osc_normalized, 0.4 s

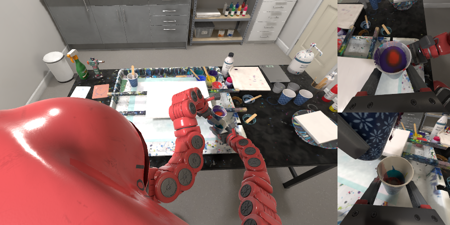R 694 196 60, 43 75 -51, 87 -50 0, 59. L 657 213 169, 52 -36 -77, -57 -82 -1, 59. Camera 141 53 818, 46 43 -78, 68 -73 0

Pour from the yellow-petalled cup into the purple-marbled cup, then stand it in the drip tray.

[0.000, 0.000, 0.000, 0.000, 0.000, 0.000, -0.43, 0.000, 0.000, 0.000, 0.000, 0.000, 0.000, -0.43]
